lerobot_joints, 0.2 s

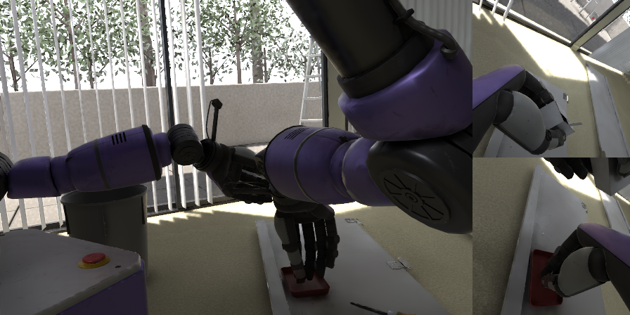R joints 54 31 -56 95 11 -66 45, 791 -244 64, -8 -13 -99, 98 16 -10, 0, tips 25 72 217, 37 90 220, 7 87 218, -22 88 213, -49 92 191. L joints 46 -1 -41 85 -21 -45 134, 949 -124 280, 53 -79 -31, -69 -62 38, 54, tips 26 -41 217, 36 -121 220, 7 -122 219, -22 -116 213, -48 -119 191. Torso joints 11. Camera -57 -600 505, 84 53 -15, 53 -85 -6
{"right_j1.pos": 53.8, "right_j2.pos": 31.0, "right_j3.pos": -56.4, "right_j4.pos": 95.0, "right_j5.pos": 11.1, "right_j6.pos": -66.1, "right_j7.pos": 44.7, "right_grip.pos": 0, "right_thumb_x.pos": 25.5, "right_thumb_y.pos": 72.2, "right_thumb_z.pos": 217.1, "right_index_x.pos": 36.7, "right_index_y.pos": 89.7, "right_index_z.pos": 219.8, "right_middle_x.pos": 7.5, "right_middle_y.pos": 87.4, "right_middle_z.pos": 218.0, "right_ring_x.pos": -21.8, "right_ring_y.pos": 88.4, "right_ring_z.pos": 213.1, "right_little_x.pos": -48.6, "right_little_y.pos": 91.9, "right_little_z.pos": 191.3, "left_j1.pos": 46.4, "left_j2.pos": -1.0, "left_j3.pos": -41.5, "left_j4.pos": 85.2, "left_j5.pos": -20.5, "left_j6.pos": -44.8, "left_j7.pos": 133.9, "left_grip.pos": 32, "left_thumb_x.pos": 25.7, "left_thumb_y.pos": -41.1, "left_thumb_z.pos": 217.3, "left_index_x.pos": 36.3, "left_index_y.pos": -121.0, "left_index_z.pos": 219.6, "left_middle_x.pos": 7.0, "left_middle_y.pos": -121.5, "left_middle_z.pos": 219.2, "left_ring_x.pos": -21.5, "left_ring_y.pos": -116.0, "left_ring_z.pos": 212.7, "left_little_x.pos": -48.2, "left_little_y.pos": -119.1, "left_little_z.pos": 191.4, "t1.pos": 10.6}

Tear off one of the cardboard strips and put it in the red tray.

{"right_j1.pos": 53.8, "right_j2.pos": 31.0, "right_j3.pos": -56.4, "right_j4.pos": 95.0, "right_j5.pos": 11.1, "right_j6.pos": -66.1, "right_j7.pos": 44.7, "right_grip.pos": 0, "right_thumb_x.pos": 31.8, "right_thumb_y.pos": 84.5, "right_thumb_z.pos": 213.2, "right_index_x.pos": 35.3, "right_index_y.pos": 77.0, "right_index_z.pos": 214.8, "right_middle_x.pos": 7.6, "right_middle_y.pos": 86.2, "right_middle_z.pos": 216.8, "right_ring_x.pos": -21.8, "right_ring_y.pos": 88.4, "right_ring_z.pos": 213.1, "right_little_x.pos": -48.5, "right_little_y.pos": 91.9, "right_little_z.pos": 191.3, "left_j1.pos": 46.4, "left_j2.pos": -1.0, "left_j3.pos": -41.5, "left_j4.pos": 85.2, "left_j5.pos": -20.5, "left_j6.pos": -44.8, "left_j7.pos": 133.9, "left_grip.pos": 24, "left_thumb_x.pos": 27.7, "left_thumb_y.pos": -54.1, "left_thumb_z.pos": 215.3, "left_index_x.pos": 36.0, "left_index_y.pos": -111.6, "left_index_z.pos": 217.7, "left_middle_x.pos": 7.1, "left_middle_y.pos": -117.2, "left_middle_z.pos": 218.0, "left_ring_x.pos": -21.6, "left_ring_y.pos": -115.9, "left_ring_z.pos": 212.8, "left_little_x.pos": -48.2, "left_little_y.pos": -119.7, "left_little_z.pos": 191.4, "t1.pos": 10.6}
